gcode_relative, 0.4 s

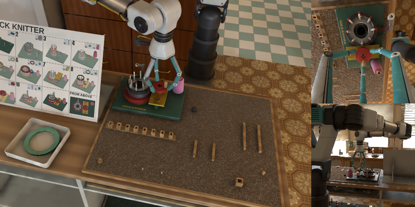R 445 -128 889, -1 0 -100, -84 54 1, 50, tips 0 -31 199, 27 16 199, -27 16 199. Base. Camera 1184 8 1583, -68 -13 -72, -23 97 4

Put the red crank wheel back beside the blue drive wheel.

G91 G1 X-0.2 Y0.1 Z-1.5 A0.0 B0.0 C0.0 S34.9
